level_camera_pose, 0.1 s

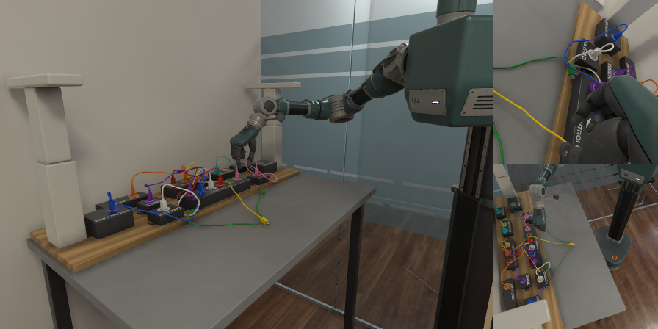R -12 248 1037, -2 100 5, -78 1 -63, 12, tips 15 28 124, 15 66 125, 7 43 74, -10 41 66, -21 39 60. Base. Camera 402, 0 23 97, 100 1 0
R497562509498600505422501437012t500500500i500500500m500500500r500500500l500500500 B500500500

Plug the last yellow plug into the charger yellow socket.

R502566497505600496419501441012t500501500i499500500r500500499
